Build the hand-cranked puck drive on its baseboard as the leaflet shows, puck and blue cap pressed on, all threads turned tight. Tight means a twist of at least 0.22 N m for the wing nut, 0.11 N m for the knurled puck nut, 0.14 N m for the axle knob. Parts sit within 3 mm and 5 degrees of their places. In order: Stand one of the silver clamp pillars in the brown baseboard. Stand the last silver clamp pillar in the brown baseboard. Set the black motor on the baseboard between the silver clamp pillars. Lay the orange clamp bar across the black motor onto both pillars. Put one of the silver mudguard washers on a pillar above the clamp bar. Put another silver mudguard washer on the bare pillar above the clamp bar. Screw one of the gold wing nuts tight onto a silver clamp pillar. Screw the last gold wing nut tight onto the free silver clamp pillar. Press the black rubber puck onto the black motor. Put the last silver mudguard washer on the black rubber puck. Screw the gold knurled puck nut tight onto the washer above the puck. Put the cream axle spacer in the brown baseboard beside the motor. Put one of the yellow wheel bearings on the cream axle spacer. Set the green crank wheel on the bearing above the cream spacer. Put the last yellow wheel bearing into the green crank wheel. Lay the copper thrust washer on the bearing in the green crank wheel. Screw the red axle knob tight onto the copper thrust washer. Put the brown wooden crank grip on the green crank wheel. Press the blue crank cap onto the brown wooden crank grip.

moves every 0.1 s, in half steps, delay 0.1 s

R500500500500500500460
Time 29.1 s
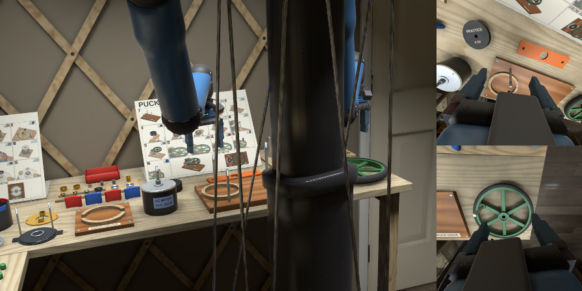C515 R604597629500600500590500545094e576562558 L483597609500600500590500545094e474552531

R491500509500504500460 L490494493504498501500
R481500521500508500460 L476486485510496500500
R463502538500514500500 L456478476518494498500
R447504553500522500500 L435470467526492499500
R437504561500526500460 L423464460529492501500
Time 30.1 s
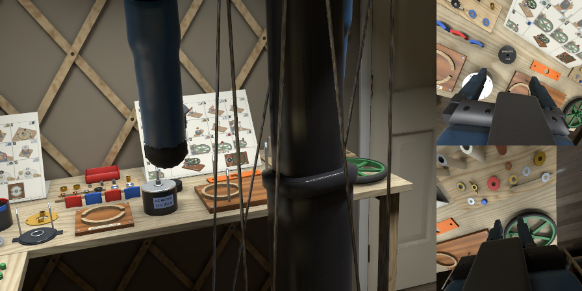C515 R579600657500600499600500508034e570553578 L451582592493590542583482552094e466565498

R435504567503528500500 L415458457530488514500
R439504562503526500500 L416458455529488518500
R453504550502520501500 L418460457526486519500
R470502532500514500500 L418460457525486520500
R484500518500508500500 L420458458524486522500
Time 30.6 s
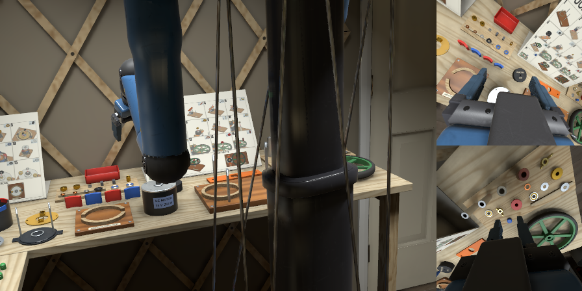C515 R565601671500600500599500487034e566544590 L430571582477576561580479557094e469567483

R493500510502504501500 L421458456523486523500
R497500505 L421458456520484527500
L422460454518484527500
L424462456518484527500
L422462457518482527500
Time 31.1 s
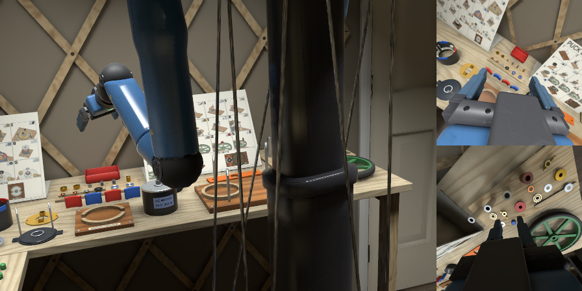C515 R563601673500600500599500484034e564541593 L406559568450552569575486564094e477565471

L425460457515482528500
L425460457512482528500
L428462456509482529500
L431464459510482527500
L444470465508486523500
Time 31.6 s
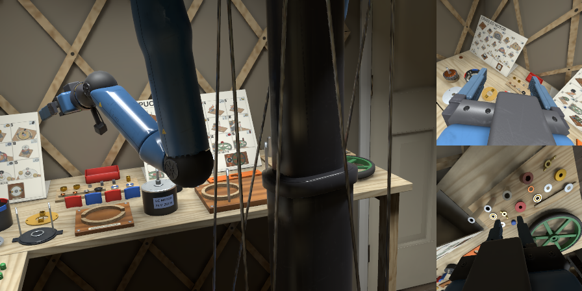C515 R563602673500600500599500485034e564541593 L386548556429528564566497575094e482565471

L461478475506490516500
L478488487503494510500
hold
L498498499
hold
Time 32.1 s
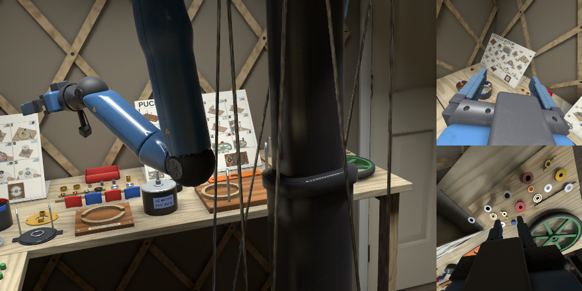C515 R563602673500600500599500485034e564541593 L380545553424521561563500578094e482565472

hold
B499498502
B496493507
B492487513
B489480519
B486474525
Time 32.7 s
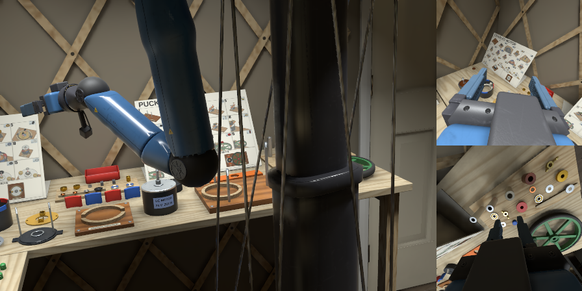C515 R562602674500600500599500487034e567541594 L382546549422521559560500580094e489565470

L508496499 B483469530
B481465534
B480462538
B479460540
B478458541
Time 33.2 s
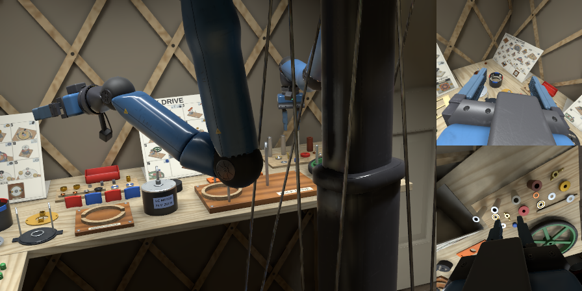C515 R560601677500600500600500500034e574541599 L398545529415521549550500587094e514565465

R500500500 B478458541
B478459541
B479461539
B480464536
B483468532
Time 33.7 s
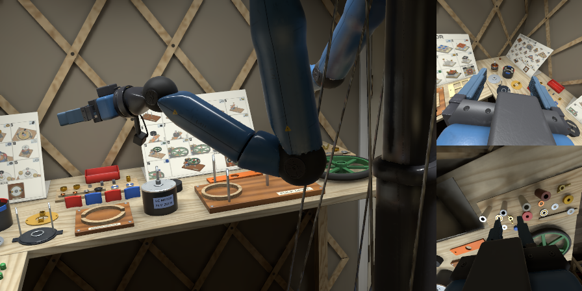C515 R556601680500600500599500516034e582541605 L419545509409521535536500593094e543565464

B486473526
B488479521
B491485516
B495491510
hold
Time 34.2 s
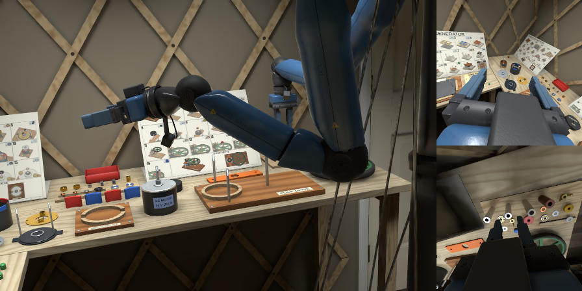C515 R554602682500600500597500524034e586541608 L432545500406521527527500596094e557565465

hold
R484508498500504500500 B500500500
R476516500500506500500
R477516501500506500500
R486512502500506500500
